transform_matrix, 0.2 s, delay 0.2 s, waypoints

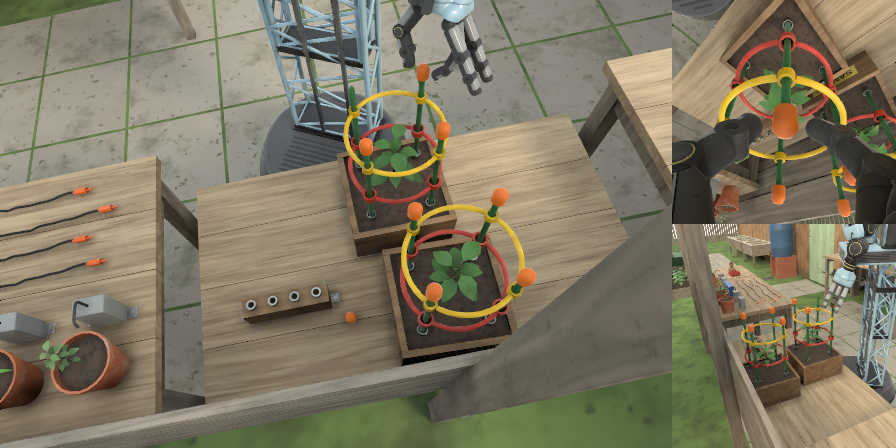R 232 392 445, 33 -9 -94, 24 97 0, 40, tips 0 -33 176, 30 122 160, 0 31 178, -30 122 160. Base. Camera 903 534 1158, -36 -24 -90, -35 93 -11
matrix: -0.913 0.243 0.329 0.232 0.227 0.970 -0.087 0.392 -0.340 -0.005 -0.940 0.445; gripper: 0.040; thumb: 0.000 -0.033 0.176; index: 0.030 0.122 0.160; middle: 0.000 0.031 0.178; ring: -0.030 0.122 0.160
base: 0.000 0.000 0.000

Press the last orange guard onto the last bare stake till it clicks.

matrix: -0.913 0.244 0.328 0.246 0.229 0.970 -0.085 0.385 -0.338 -0.002 -0.941 0.490; thumb: 0.000 -0.033 0.175; index: 0.030 0.125 0.157; middle: 0.000 0.032 0.178; ring: -0.030 0.124 0.157
base: 0.001 0.000 0.001
